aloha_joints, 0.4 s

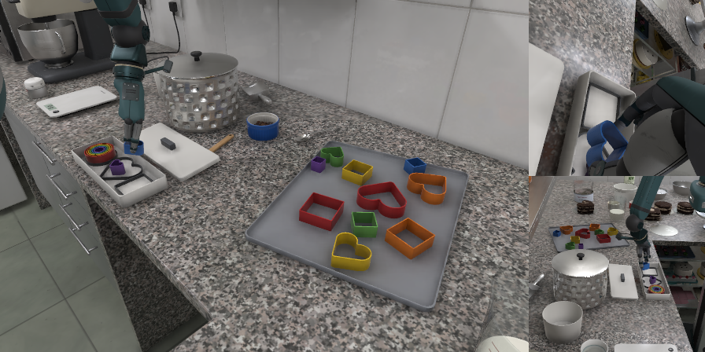R joints -47 65 92 53 152, 338 301 86, -17 23 -96, -35 -92 -16, 23, tips 16 20 124, 16 74 125, 6 44 69. Torso joints 906. Base. Camera 190 -519 498, 43 71 -56, 84 -53 -3
[-0.819, 1.132, 1.611, 0.927, 2.652, 0.24, 0.016, 0.020, 0.124, 0.016, 0.074, 0.125, 0.006, 0.044, 0.069, 0.906, 0.000, 0.000, 0.000]

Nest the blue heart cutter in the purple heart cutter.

[-0.966, 1.251, 1.463, 1.082, 2.932, 0.09, 0.016, 0.024, 0.124, 0.016, 0.070, 0.124, 0.006, 0.044, 0.069, 0.906, 0.000, 0.000, 0.000]
